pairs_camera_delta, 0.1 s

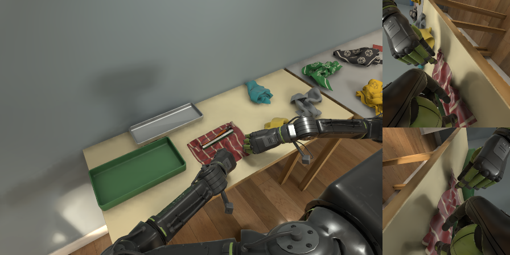R 224 74 885, -29 11 95, -89 34 -31, 10, tips 15 29 124, 15 64 126, 7 44 74, -10 40 66, -21 39 60. L 92 136 831, -31 11 94, -85 41 -33, 10, tips 15 -29 124, 15 -64 126, 6 -44 74, -10 -40 66, -21 -39 60. Base. Camera 1515, -2 -68 -74

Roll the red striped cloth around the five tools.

R: position x=+0 y=+0 z=-1 rotation rx=-2.1 ry=+1.3 rz=-0.4 grip=+10 thumb thumb_x=+0 thumb_y=-6 thumb_z=+0 index index_x=+0 index_y=+8 index_z=+0 middle middle_x=+0 middle_y=+0 middle_z=+0 ring ring_x=+1 ring_y=+0 ring_z=+0 little little_x=+0 little_y=+0 little_z=+0 | L: position x=+0 y=+0 z=+1 rotation rx=-2.1 ry=+0.6 rz=-1.2 grip=+9 thumb thumb_x=+0 thumb_y=+6 thumb_z=+0 index index_x=-1 index_y=-6 index_z=+0 middle middle_x=+0 middle_y=+0 middle_z=+0 ring ring_x=+0 ring_y=+0 ring_z=+0 little little_x=+0 little_y=+0 little_z=+0 | base forward=+0 left=+0 turn_left=+0.0
